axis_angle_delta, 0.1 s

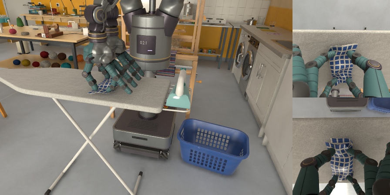R 613 -89 910, 0 1 -100, 1 100 1, 45, tips 0 -38 232, 37 164 206, 0 35 234, -37 165 206. L 782 -85 910, 0 0 -100, 0 -100 0, 45, tips 0 38 232, 37 -160 211, 0 -35 234, -37 -164 207. Camera 1642 345 1340, -87 -19 -46, -23 97 3

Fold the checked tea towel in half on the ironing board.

right position: 0.0 0.0 -0.1; rotation: 0.70 -0.35 0.62 0.1; gripper: 4.6; thumb: 0.0 0.0 0.0; index: 0.0 0.0 0.0; middle: 0.0 0.0 0.0; ring: 0.0 0.0 0.0
left position: 0.0 0.0 -0.2; rotation: -0.92 0.16 0.37 0.1; gripper: 4.6; thumb: 0.0 0.0 0.0; index: 0.0 -0.6 -0.6; middle: 0.0 0.0 0.0
